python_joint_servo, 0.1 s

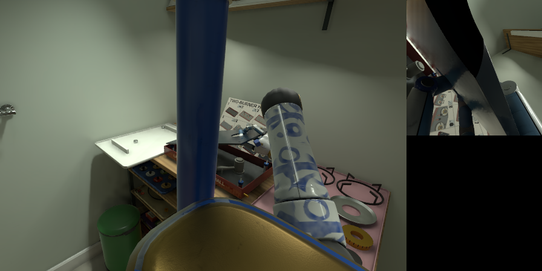R joints -46 51 -29 106 -42 -106 91, 493 421 223, 9 95 29, 81 -24 54, 9, tips 0 -18 145, -3 -2 135, -10 -13 138. Torso joints 478. Base. Camera -224 -12 527, 67 63 -38, 70 -72 4
arm.servo_j([-0.806, 0.887, -0.500, 1.858, -0.736, -1.855, 1.582])
arm.gripper.move(0.009)
arm.move_thumb(0.000, -0.018, 0.145)
arm.move_index(-0.003, -0.002, 0.135)
arm.move_middle(-0.010, -0.013, 0.138)
torso.move(0.478)
base.move(0.000, 0.000, 0.000)

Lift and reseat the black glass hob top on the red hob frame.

arm.servo_j([-0.762, 0.916, -0.428, 1.838, -0.719, -1.893, 1.559])
arm.gripper.move(0.008)
arm.move_thumb(0.000, 0.007, 0.132)
arm.move_index(-0.010, -0.007, 0.130)
arm.move_middle(0.016, -0.007, 0.125)
